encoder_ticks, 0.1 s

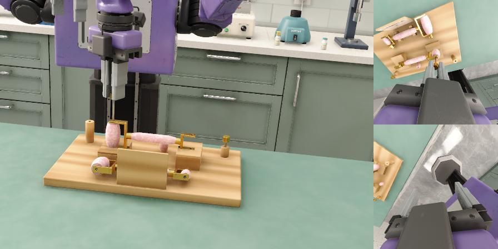R joints 147 39 79 123 105 109 -90, 290 -83 255, 0 0 -100, -72 -70 0, 94. L joints 120 19 66 77 89 102 166, 554 75 152, 0 0 -100, -54 -84 0, 13. Torso joints 669. Camera 1467 230 437, -94 -1 -35, -4 100 7
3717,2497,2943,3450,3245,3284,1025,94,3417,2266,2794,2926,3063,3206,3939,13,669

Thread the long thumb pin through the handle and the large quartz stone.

3718,2497,2943,3451,3245,3284,1025,94,3410,2269,2794,2933,3060,3195,3946,0,669
